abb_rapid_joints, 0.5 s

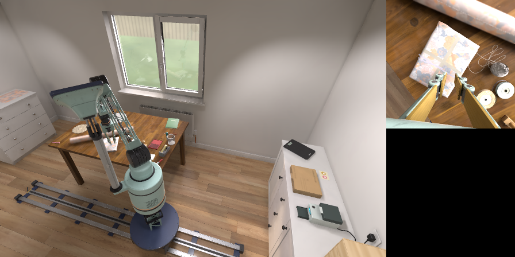R joints -11 49 107 0 25 6, 769 145 72, -1 0 -100, 8 -100 0, 28. Torso joints 156. Base. Camera -1051 132 1438, 70 -38 -60, -48 -88 0
MoveAbsJ [-11.1,49.5,106.5,0.2,24.5,6.0], vmax, fine, tool0;
g_MoveTo 27.9;
Set_torso [155.8];
Set_base [0.0,0.0,0.0];

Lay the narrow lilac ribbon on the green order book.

MoveAbsJ [-11.1,50.0,106.8,0.0,23.4,6.1], vmax, fine, tool0;
Set_base [-0.1,-0.2,0.0];
